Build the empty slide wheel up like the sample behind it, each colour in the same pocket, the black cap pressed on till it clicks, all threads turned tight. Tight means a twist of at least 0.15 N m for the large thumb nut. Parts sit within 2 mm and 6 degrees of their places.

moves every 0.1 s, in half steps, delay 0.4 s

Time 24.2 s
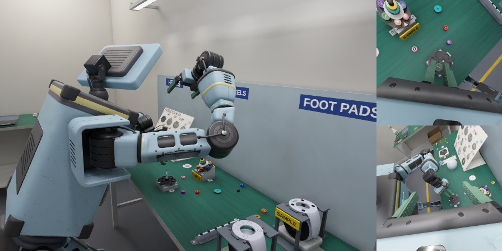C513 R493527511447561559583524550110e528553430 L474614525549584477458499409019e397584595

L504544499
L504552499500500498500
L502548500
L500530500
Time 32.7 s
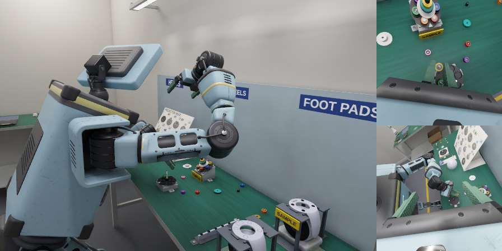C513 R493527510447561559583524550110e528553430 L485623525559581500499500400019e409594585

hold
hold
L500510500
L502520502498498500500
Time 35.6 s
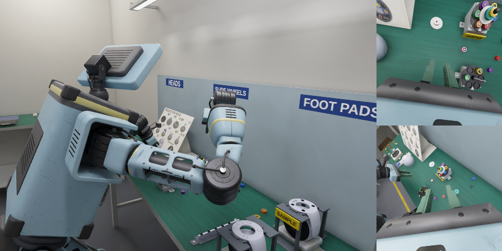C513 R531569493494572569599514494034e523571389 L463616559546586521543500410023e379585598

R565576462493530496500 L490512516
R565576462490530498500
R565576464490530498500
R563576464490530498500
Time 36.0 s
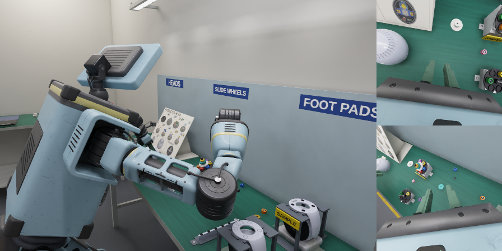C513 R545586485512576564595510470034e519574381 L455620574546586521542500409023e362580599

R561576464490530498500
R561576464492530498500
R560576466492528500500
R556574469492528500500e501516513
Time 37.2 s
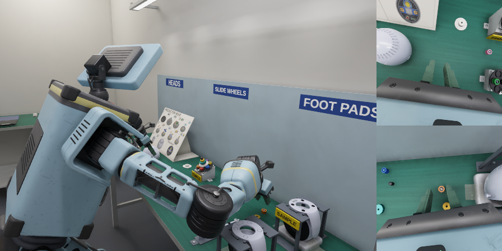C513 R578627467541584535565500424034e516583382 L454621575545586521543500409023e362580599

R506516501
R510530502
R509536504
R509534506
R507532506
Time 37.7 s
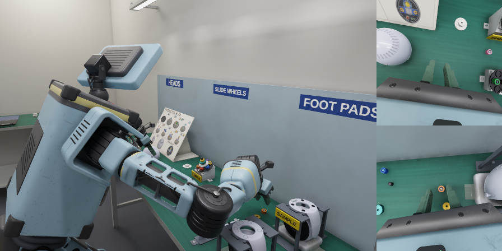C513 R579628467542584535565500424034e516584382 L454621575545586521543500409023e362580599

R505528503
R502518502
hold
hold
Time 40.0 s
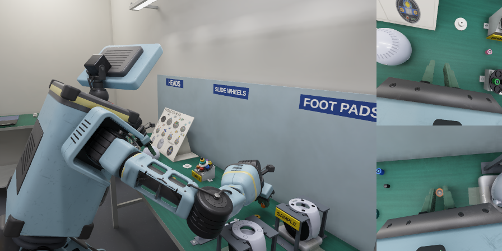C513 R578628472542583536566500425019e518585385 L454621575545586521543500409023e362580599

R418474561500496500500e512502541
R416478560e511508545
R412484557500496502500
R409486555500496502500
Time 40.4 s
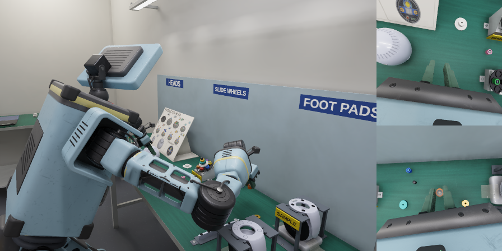C513 R564616484540584537568500427019e520585392 L454621575545586521543500409023e362580599

R407488552502496500500
R406490550502496500500
R405492545500496500500
R403494543500496500500
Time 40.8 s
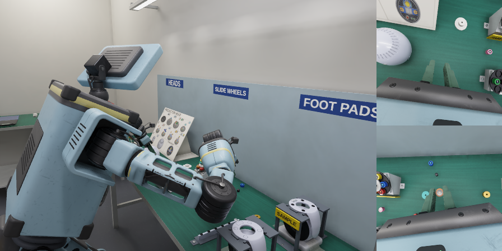C513 R545612497539584538570500429019e522587403 L454621575545587521543500409023e362581599

R402496539500496500500
R398498536500494502500e495496571
R399498534e504468568
R398500530500496500500e507452573
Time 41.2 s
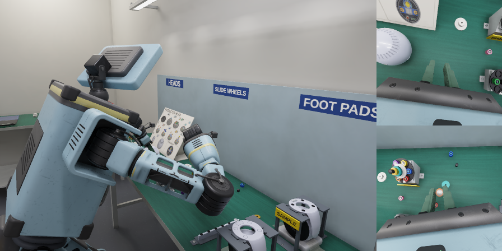C513 R524610507538583540572500431019e522591418 L454621575545586521543500409023e362581599

R397504525500496500500e502448578
R397504523500496502500e495446581
R396506519500494502500e486442585
R401510512e481444582
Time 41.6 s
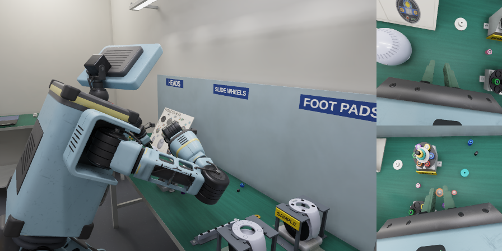C513 R501609515537584541574500433019e522586434 L455621575545586521543500409023e362580599

R423514506e480454565
R450514504500498500500e485468544
R475510501e492486521
Re499496504
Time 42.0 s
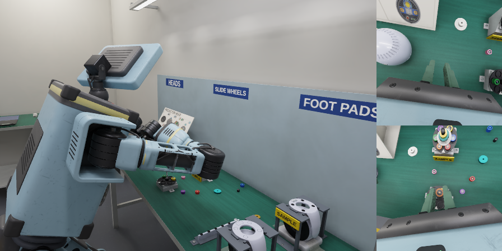C513 R479611519536584542576500435019e519574452 L454621575545586521543500409023e362580599

hold
hold
R502522500500500502500
R506546499
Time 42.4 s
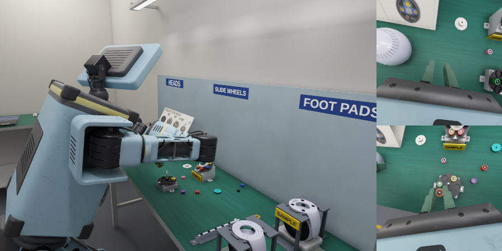C513 R469613520536583542577499436019e516569459 L454621575545586521542500409023e362580599

R506554499500498502500
R504550499
R502530498
R502510500
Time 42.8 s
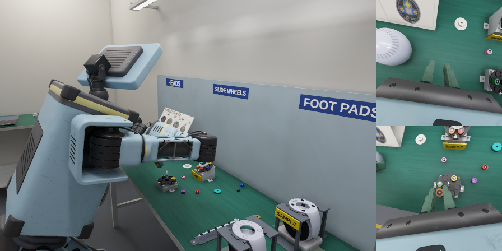C513 R470617520535584542577500436019e517572457 L454621575545586521543500409023e362580599

hold
R500500500
R500502500
R500512500498500500500
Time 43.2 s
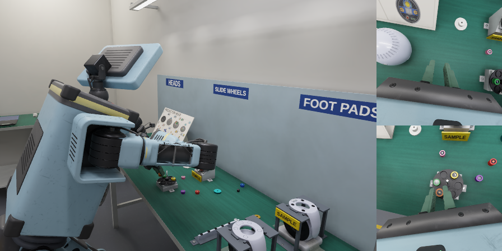C513 R471625520534584542577501437019e517576455 L454621575545586521543500409023e362580599

R500522502498502500500
R500522502
R498518500
R500514500
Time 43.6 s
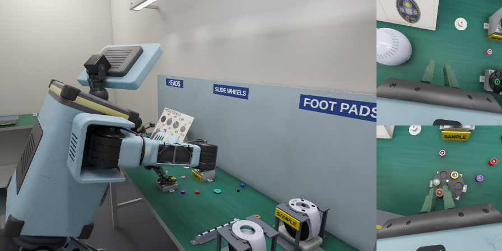C513 R471626520534584541577500437019e517577455 L454621575545586521543500409023e362580599

R500508500
R500504500
hold
hold
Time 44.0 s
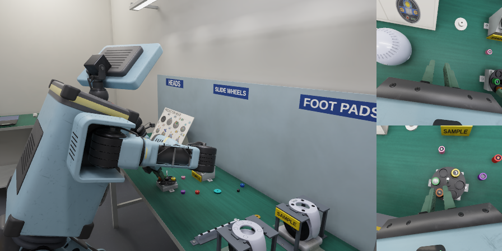C513 R471630520534585541577500436019e516579455 L454621575545586521543500409023e362580599

R500502500500500500510
R500502500500500500504
R500492500
R500474500e505478507
R508462483498496500500e517470487 Le500494502
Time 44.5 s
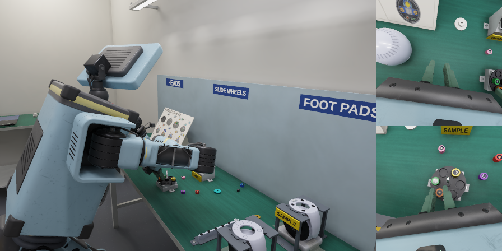C513 R471631520534584541577500436019e516580455 L454621575545586521543500409023e362580599

R524464454498490502500e533470448
R543474433497486504511
R556488428495482503500
R568498437495482503500
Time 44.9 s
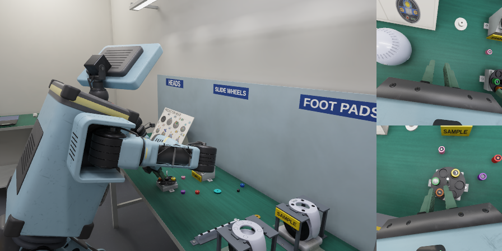C513 R471627520534585541577500436023e517576455 L454621575545587521542500409023e362580599

R579506447495484503500e525472372
R585508463495484503500
R590512478494482501500
R593516495494482501500
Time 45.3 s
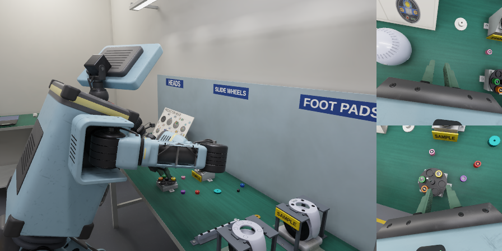C513 R481623506528586542584500446034e527570431 L455621575545586521542500409023e362580599

R590520511496484501500
R574522517496486501500e499490484
R550522516496490501500
R526516514498494500500
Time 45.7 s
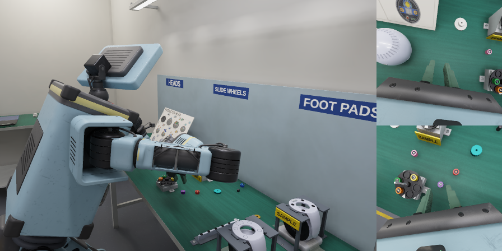C513 R500625499520588542590500457034e528565409 L454621575546586521542500409023e362580599

R509508506500498500500
hold
hold
hold
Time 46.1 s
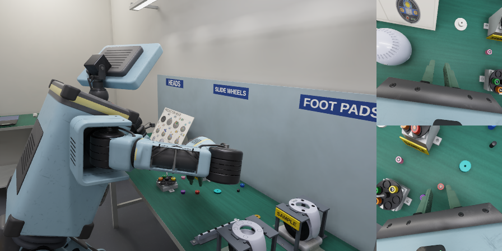C513 R514629502515590541594500466034e528565408 L454621575545586521543500409023e362580599

R499524506
R498546512500498500500
R498544510
R501532506
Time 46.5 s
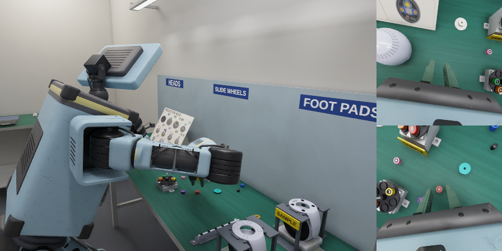C513 R514630503515590542594500466034e528565408 L454621575545586521543500409023e362580599

R500518502
hold
hold
R500500500500500500480
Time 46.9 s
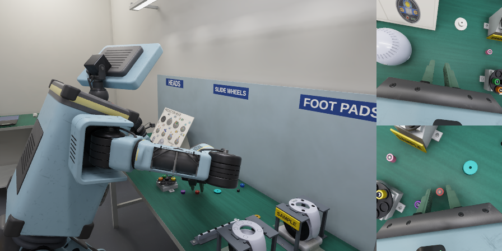C513 R514638505515590542594500467034e528570411 L455621575545586521543500409023e362580599

hold
hold
hold
hold
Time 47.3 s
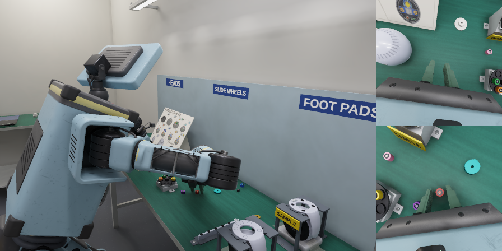C513 R514639505515590542594500467032e527570411 L454621575545586521542500409023e362580599

R500500500500500500493
R500500500500500500504
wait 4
R500482500e504482499
R496462501500498500500
R478444506500492500500
R455434511500488500500
R431444516500486500500
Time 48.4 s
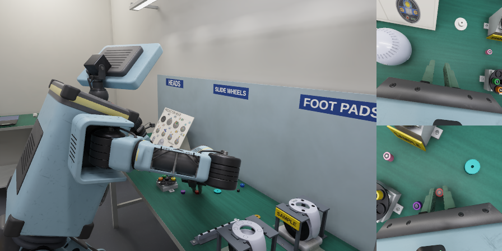C513 R514639505515590542594500467019e528569411 L454621575545586521543500409023e362580599

R414464521500484500500e503484546
R406478521500484500500e500492557
R404488521500486502500e497500563
R406500521502486502500e492510568
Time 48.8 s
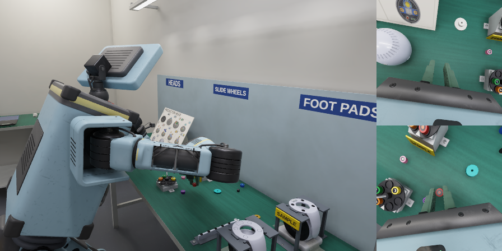C513 R507626506512589543596500473019e529564414 L455621575545586521543500409023e362580599

R412508520500486500500e490514567
R434516515500488500500e489518553
R460520508500492500500
R481514502
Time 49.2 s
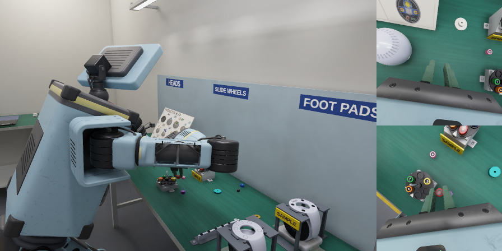C513 R487622511507589544599500484019e528563427 L454621575545586521543500409023e362580599

hold
hold
hold
R500512500502500502500
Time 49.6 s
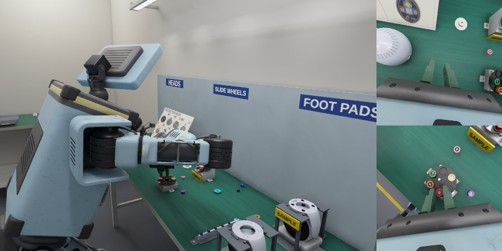C513 R474626513504590544600500492019e526567436 L454621575545587521543500409023e362580599

R498524502
R500524502
R500516500
R500512500
R500508500
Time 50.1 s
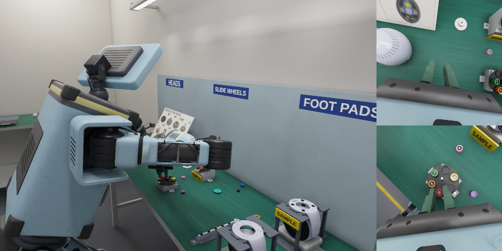C513 R474628513503589545600501492019e526569435 L454621575545586521542500409023e362580599

R500504500
hold
hold
R500504500500500500510
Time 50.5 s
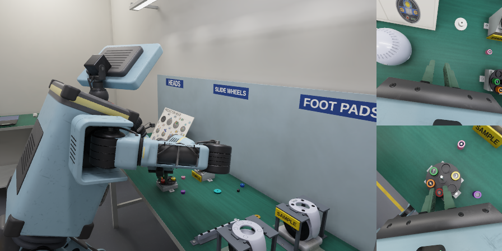C513 R474631514503589545600501492019e526571435 L454621575545586521543500409023e362580599

R500504500500500500504
R502492500
R502474500498498502500
R507456497498490500500e508458491
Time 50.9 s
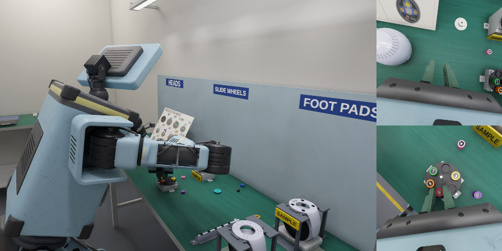C513 R473631514503589545600501492026e526571435 L454621575545586521543500409023e362580599

R518448492496476499500
R536460485494468501511
R552484478492466500500
R561504474492464498500
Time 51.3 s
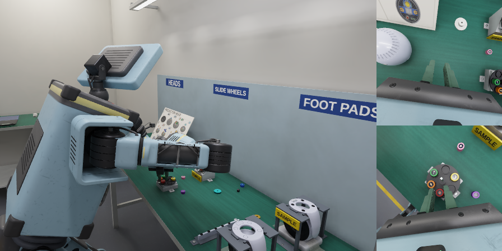C513 R474626513501590545600501495023e526566434 L455621575545586521543500409023e362580599

R561516474494464499500
R558526475494464499500
R556534477493464496500
R545534481493468496500
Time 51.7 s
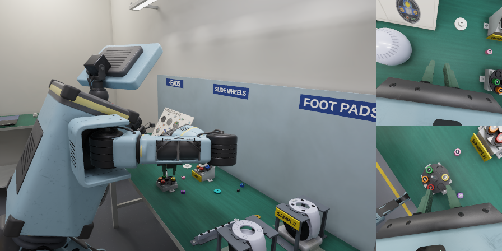C513 R484621509491592539598501521034e529559423 L455621575545586521542500409023e362580599

R527530487495476497500
R513522495498486498500
R504510499
hold
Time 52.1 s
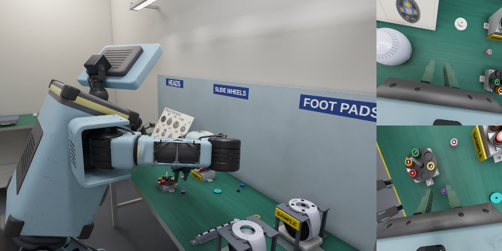C513 R496627504482593531589502545034e529560416 L454621575545586521543500409023e362580599

hold
R495522503498500498500
R492542507e500514520
R494544507
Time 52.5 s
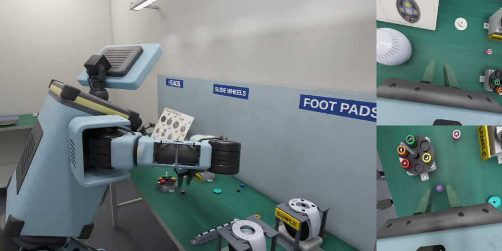C513 R497630504481594529586501551034e529561416 L454621575545586521543500409023e362580599

R497532504
R498518500
R498506500
hold
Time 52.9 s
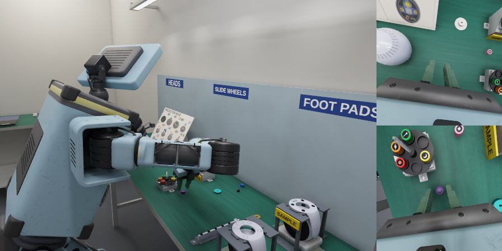C513 R496637505482594529586501551034e529564419 L454621575545587521542500409023e362580599

R500500500500500500480
hold
R500500500
hold
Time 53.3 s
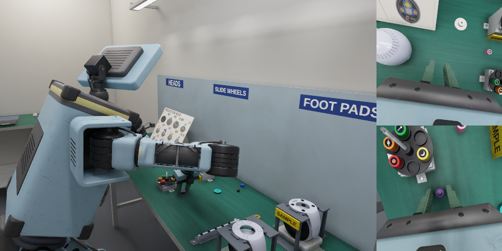C513 R496639505482594529586501551034e528565419 L454621575545586521542500409023e362580599

hold
R500500500500500500493
R500500500500500500504
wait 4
R502486502500504500500
R505472507500508500500
R510470520500520500500
R513474533500530500500
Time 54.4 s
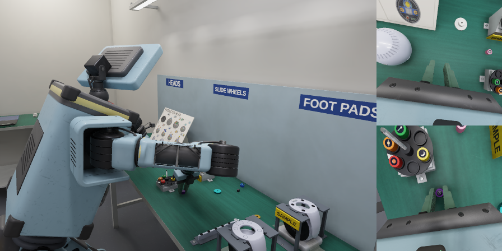C513 R496639505482594529586501551019e528565419 L454621575545586521543500409023e362580599

R514476542500534500500
R511478545500536498500
R505480546500536498500e495488544
R499482545502536500500e495484544
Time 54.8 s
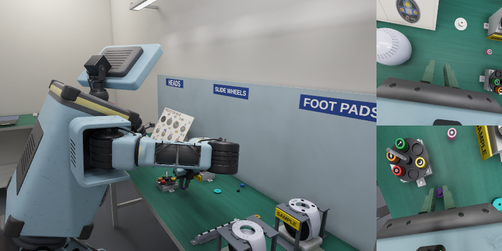C513 R498634509486594531593501538019e529563421 L454621575545586521543500409023e362580599

R491482543502536500500e493490545
R484482539500536500500
R475482534500536498500
R466486526500536500500
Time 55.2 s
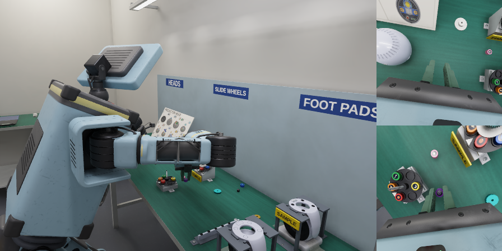C513 R499629519496594533599501511019e528560430 L454621575545586521543500409023e362580599

R459488518502534500500
R455492511500534500500
R454496505500536500500e485496544
R457498499500534500500e483496541
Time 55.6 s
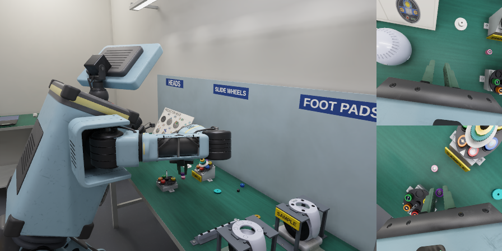C513 R494626526505594533599500484019e525560441 L454621575545587521543500409023e362580599

R468504497500526500500
R480508498500518500500
R491508496500510502500
hold
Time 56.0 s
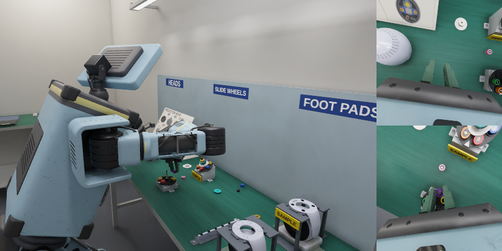C513 R484624527514594530591500459019e522559450 L454621575545587521543500409023e362580599

R500500500
hold
R500502500
R500512500
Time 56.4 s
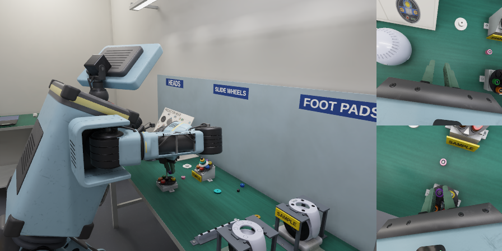C513 R482626527516594529587500451019e521561452 L454621575545586521542500409023e362580599

R498524500
R498524500
R498518500
R500512500
R500508500
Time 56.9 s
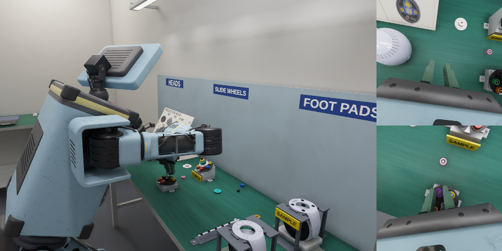C513 R482628527516594529587500451019e520562453 L454621575545586521543500409023e362580599

R500504500
hold
R500502500
hold
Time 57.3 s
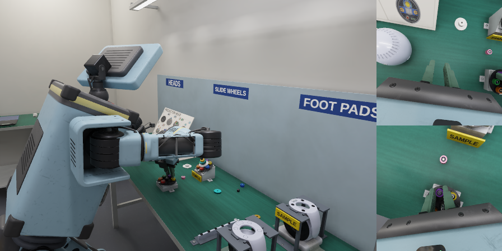C513 R481631527516594529587500451019e520564453 L454621575545586521543500409023e362580599

R500502500500500500510
R500502500500500500504
R500498500
R500482500
R506462501502502498500
R529444498505502497500e513462478
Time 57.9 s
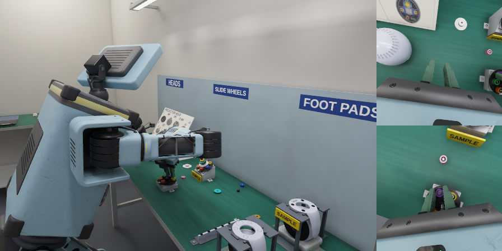C513 R481631527516594529587500451028e520564453 L454621575545586521543500409023e362580599

R555438493509504494511e522458455
R580450488511506494500e522470441
R595466485511506494500
R601480484512506492500
